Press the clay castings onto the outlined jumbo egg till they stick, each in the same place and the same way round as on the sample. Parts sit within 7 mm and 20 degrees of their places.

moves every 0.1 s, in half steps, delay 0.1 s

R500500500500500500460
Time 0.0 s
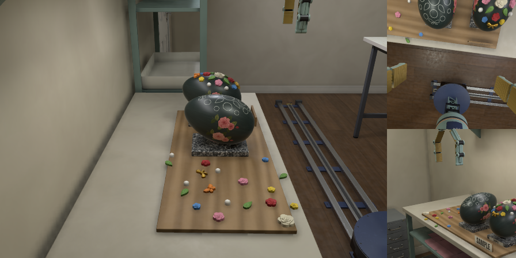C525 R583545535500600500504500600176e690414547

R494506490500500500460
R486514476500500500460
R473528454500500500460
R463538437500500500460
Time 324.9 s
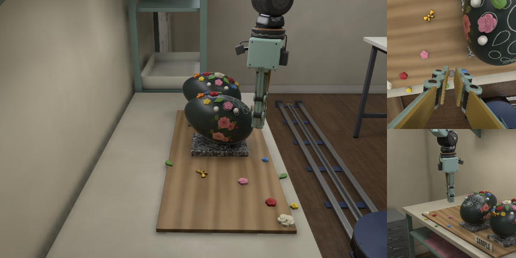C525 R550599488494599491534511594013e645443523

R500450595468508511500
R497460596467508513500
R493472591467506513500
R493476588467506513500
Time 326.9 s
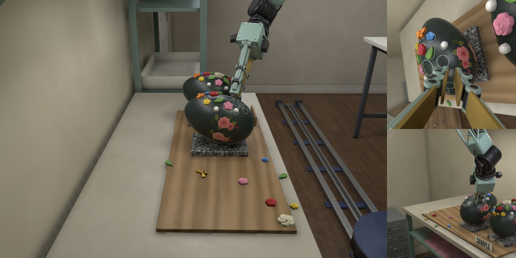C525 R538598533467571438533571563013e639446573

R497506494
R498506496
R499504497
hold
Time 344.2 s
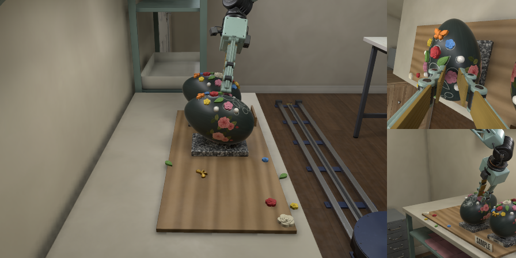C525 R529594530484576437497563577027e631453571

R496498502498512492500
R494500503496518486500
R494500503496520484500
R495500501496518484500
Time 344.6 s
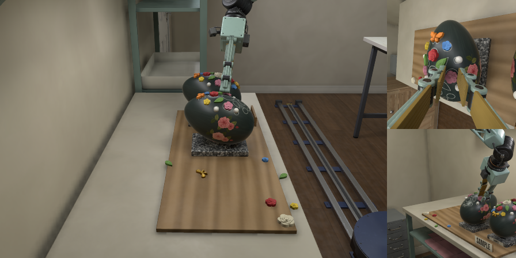C525 R528594531484576437512565575027e631453571

R495500501496518486500
R495502501497514489500
R499500502499508495500
R500500500
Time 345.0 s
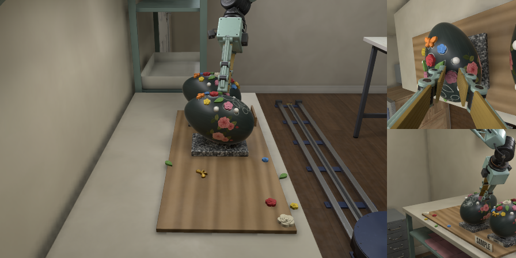C525 R527594531484576437525565572027e631454571

hold
hold
R500500500499506495500
R499502502498510492500
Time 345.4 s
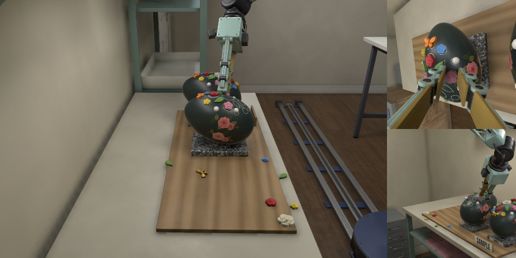C525 R527594531484576437527565571027e631454571

R499502502499508495500
R500502500499502497510
hold
hold
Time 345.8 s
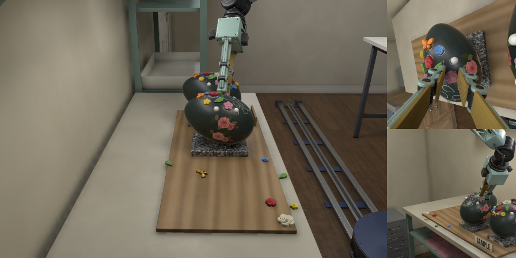C525 R527594531484576437531564570037e630454571

hold
R500500500
R500500500500500500492
hold
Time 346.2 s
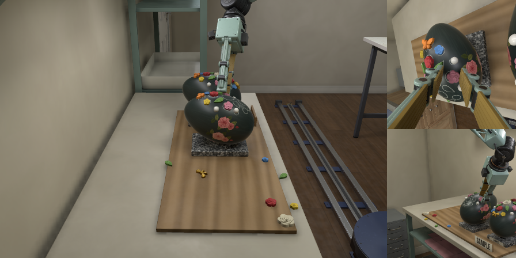C525 R527594531484576437531564570038e630454571

R500500500
hold
hold
hold
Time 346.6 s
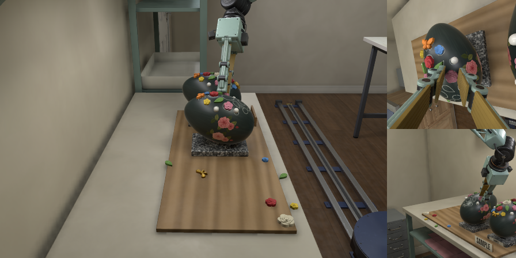C525 R527594531484576437531564570030e630454571

hold
hold
R500498500
hold
R500498500
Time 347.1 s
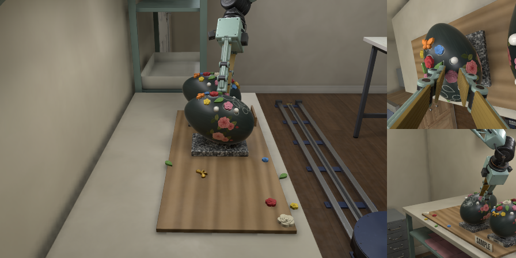C525 R527594531484576437531564570030e631454571

R500498500
hold
R499498502
hold
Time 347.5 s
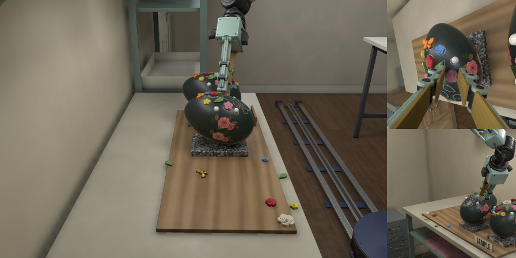C525 R527594531484576437531564570030e631454571

R500500500
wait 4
R499502497
hold
hold
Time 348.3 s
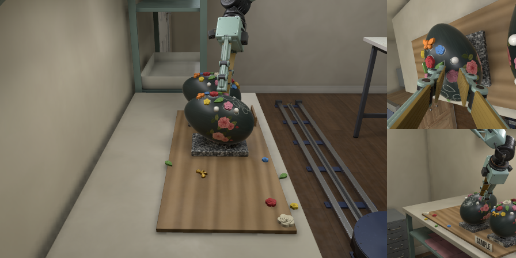C525 R527594532484576437531564570029e631454571

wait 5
R500502500
hold
R500500500500500500504
hold
R500500500
R500502500
hold
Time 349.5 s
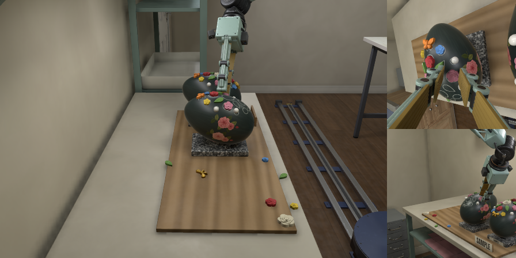C525 R527594531484576437531564570034e631454571

hold
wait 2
R500502500
hold
R500500500
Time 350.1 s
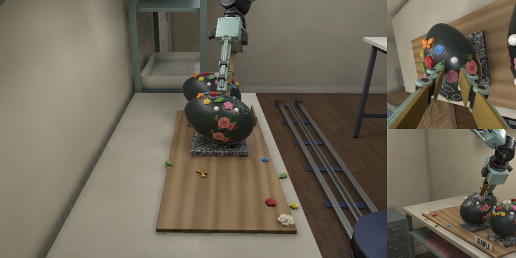C525 R527594532484576437531564570034e630454571

hold
hold
R503488511
R502472520502500501511
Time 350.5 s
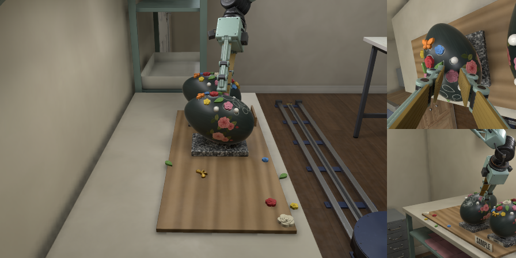C525 R528593532484576437531564570034e631454572

R492450514507494504500
R474438494512486507500
R450444459523476511500
R429456431533466515500
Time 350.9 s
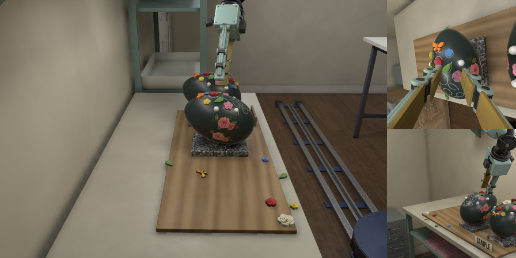C525 R522581531486581443520559578045e634450567

R420478412538458518500
R421496410541454517500
R426514413539452516500
R427530416539452513500
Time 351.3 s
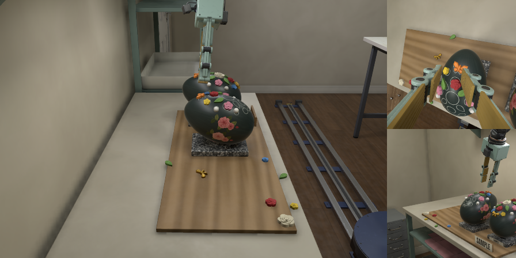C525 R506579513494593465485534593045e623461548

R434544422535452511500
R441552426533454507500
R447562437529460505500
R453568445524464502500
